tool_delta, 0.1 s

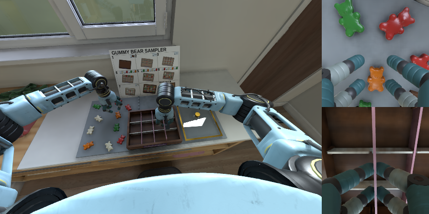R 15 521 258, -1 100 0, -99 -1 -14, 0, tips 18 -6 129, 19 6 130, -19 6 131, -19 -6 130. L -282 539 362, -2 100 3, 89 0 46, 27, tips 18 22 131, 19 -22 131, -19 -22 131, -19 22 131. Base. Camera 593, 0 83 56, 100 0 0

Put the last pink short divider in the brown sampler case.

R500492495498501501500t500525483i500462467m500462467r500538468 L500500500500500500501t500500500i500500500m500500500r500500500 B500500500
